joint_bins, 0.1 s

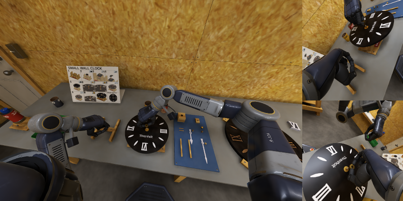R joints 14 83 -91 80 114 -64 -57, 406 83 140, -1 2 -100, -42 91 2, 5, tips 17 32 106, 18 60 108, 6 45 62, -10 43 56, -22 42 51. L joints 87 24 -46 126 60 -113 -36, 331 303 144, 0 0 -100, -82 57 0, 0, tips 18 -40 104, 21 -51 106, 7 -44 63, -10 -43 56, -22 -41 51. Torso joints 651. Base. Camera 114 13 635, 70 10 -70, 15 -99 0

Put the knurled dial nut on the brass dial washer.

128 128 128 128 128 128 128 0 128 128 128 128 128 128 128 128 128 128 128 128 128 128 128 128 128 128 128 128 128 128 1 128 128 128 128 128 128 128 128 129 128 128 129 128 128 129 128 128 128 128
